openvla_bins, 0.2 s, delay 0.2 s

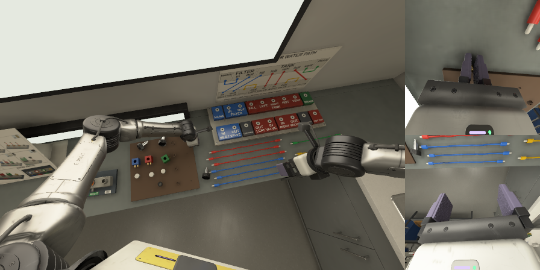R 307 97 505, -4 29 96, 94 -30 13, 94. L -38 36 865, 20 33 92, 13 92 -36, 9. Base. Head 12 69. Camera 837, 0 -36 -93

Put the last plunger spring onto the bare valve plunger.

128 128 128 128 128 128 255 126 127 124 128 128 128 16 128 128 128 128 128
